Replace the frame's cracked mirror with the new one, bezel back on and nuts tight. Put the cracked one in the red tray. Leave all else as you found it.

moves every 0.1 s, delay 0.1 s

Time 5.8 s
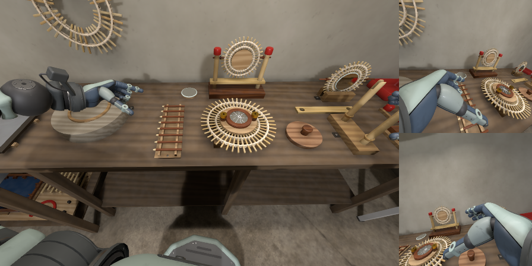C550 R601555308422536551541468585080t513490603i518589604m503590605r489590602e624587205 L457567336588548497500495400061t513510603i513411604m505463566r491467559e377572263 E510550

Rm500499500
Ri498500500m500484499r500491501 Lr500499498
Ri496500500m500463488r500464495
Ri496500500m501452468r502446473
Ri497500500m502463463r502455456
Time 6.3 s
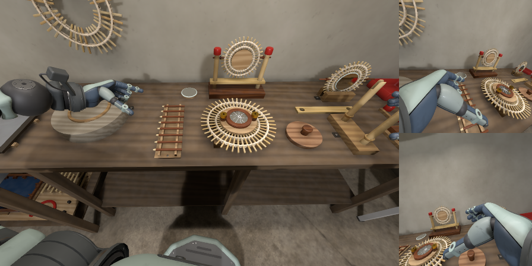C550 R601555308422535551541468585078t513490603i516589604m503573604r489578603e624587205 L457567336588548497500495400061t513511603i513411604m505463563r491466556e377572263 E510550

Rm502483472r502479460
Rr501496477
Rm500498494
Rm500500496r500500497
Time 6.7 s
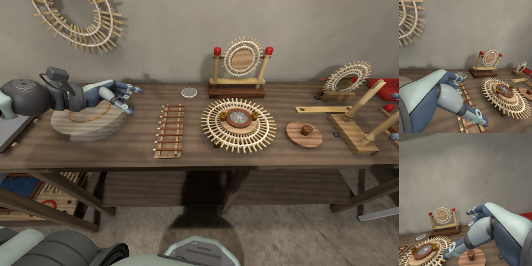C550 R601555308422535551541468585061t513489603i513589604m505537567r491534559e624587205 L457567336588548497500495400061t513511603i513411604m505463563r491466556e377572263 E510550

R500498499 L500497499
R500493499e500494500 L500493499e500494500
R500487499e500487500 L500487499e500488500
R499481499e500482500 L499482499e500482500
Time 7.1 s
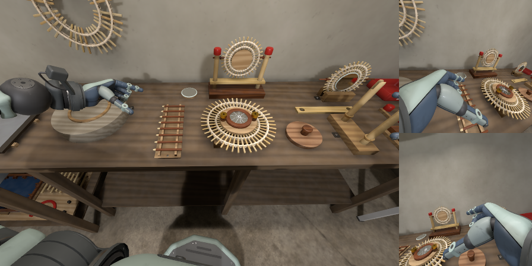C550 R601555308422535551541468585061t513489603i513589604m505537563r491534556e624586205 L457567336588548497500495400061t513511603i513411604m505463563r491466556e377571263 E510550

R499476498e500479501 L499477499e500479501
R499475498e501478502 L500475499e500478501
R500478499e501479501 L500478499e500479501
R500479500e500479501 L500479499e500480500
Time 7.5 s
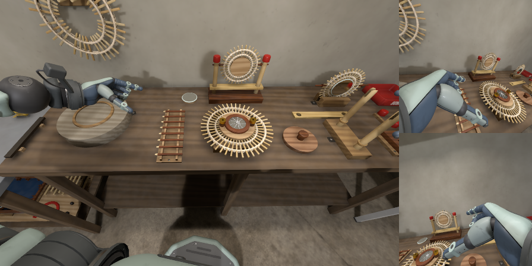C550 R601554308422535551541468585061t513489603i513589604m505537563r491534556e624586206 L457565336588548497500495400061t513511603i513411604m505463563r491466556e377571263 E510550

R500481499e500480500 L499481499e500481499
R499480499e500480500 L499480499e500480500
R499480498e500480500 L500480498e500480500
R499479499e500480500 L500479498e500479500
